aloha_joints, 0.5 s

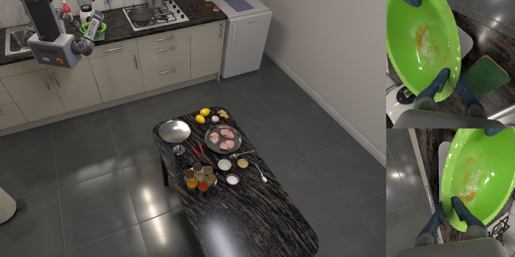R joints 129 13 37 91 20 -19 42, 503 -68 996, 35 35 -87, 61 62 49, 2. L joints 137 -8 2 92 -24 -18 66, 505 80 998, 36 -36 -86, -61 61 -51, 2. Torso joints 478. Base. Camera -1551 -1377 2305, 64 13 -76, 20 -98 1
[2.400, -0.146, 0.037, 1.599, -0.412, -0.319, 1.160, 0.03, 2.249, 0.230, 0.651, 1.593, 0.349, -0.331, 0.737, 0.03, 0.478, 0.000, 0.000, 0.000]

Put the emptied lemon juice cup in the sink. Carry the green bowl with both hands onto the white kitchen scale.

[2.395, -0.149, 0.038, 1.599, -0.410, -0.321, 1.161, 0.01, 2.245, 0.235, 0.651, 1.597, 0.343, -0.324, 0.736, 0.00, 0.478, 0.000, 0.000, 0.000]
